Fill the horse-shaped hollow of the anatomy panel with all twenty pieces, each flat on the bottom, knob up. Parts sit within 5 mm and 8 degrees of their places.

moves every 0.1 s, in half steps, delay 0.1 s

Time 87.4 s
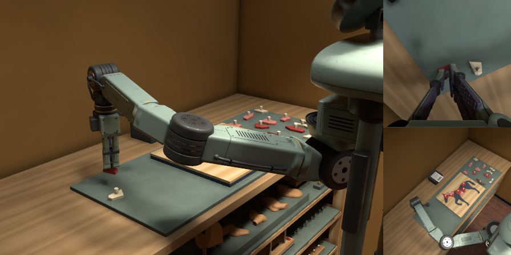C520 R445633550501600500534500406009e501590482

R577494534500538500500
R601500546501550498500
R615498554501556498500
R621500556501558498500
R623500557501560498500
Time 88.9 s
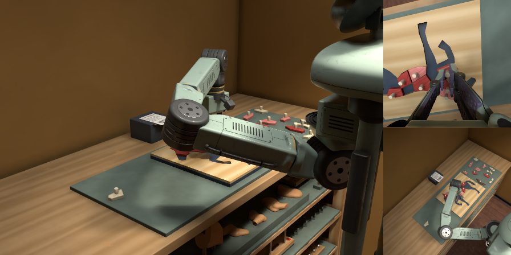C520 R520631585500600500421500439009e499589500

R500506500
R500504500
hold
hold
hold
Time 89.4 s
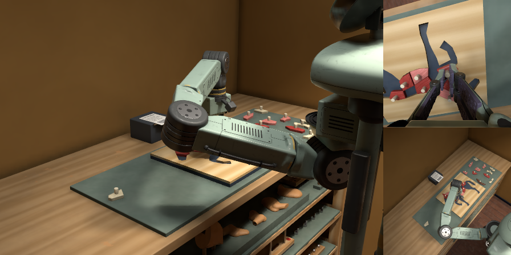C520 R521633585501600500420500440009e499590500

R499504498500494500500
R499506498500488500500
R498510499500488500500
R498514499500490500500
R500520500
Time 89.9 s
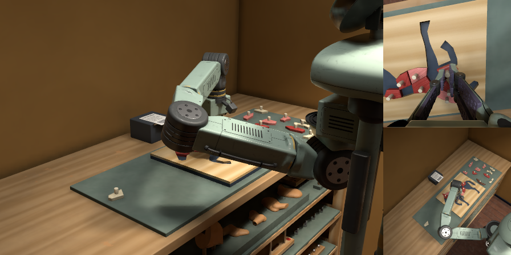C520 R521634585501600500424500435009e499590500

R500522500
R500522500
R500520500
R500514500
R501510498500502500500
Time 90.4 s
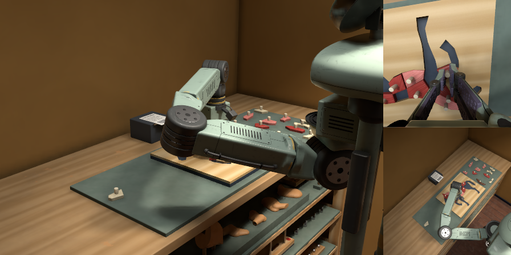C520 R521640585501600500425500434009e498593499

R499508498
R499506498500502500500
hold
hold
R500504500500500500512
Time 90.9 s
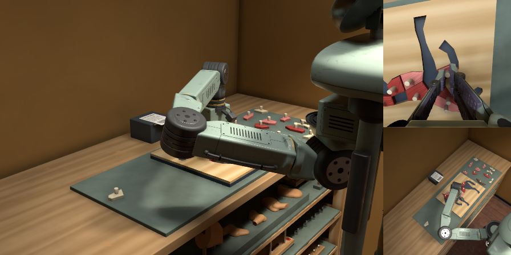C520 R521641585501600500424501435009e498594499

hold
hold
hold
R500494500
R500486500
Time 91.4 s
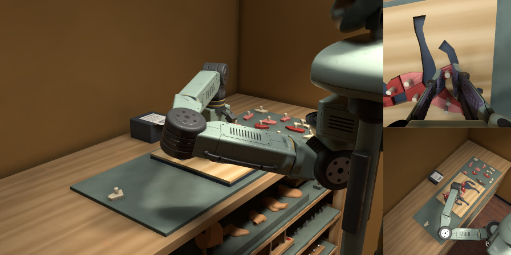C520 R521641585501600500424501435021e498594499

R500474500
R500464500
R495462496500496500505
R486470490500490500500
R471480479500476500500
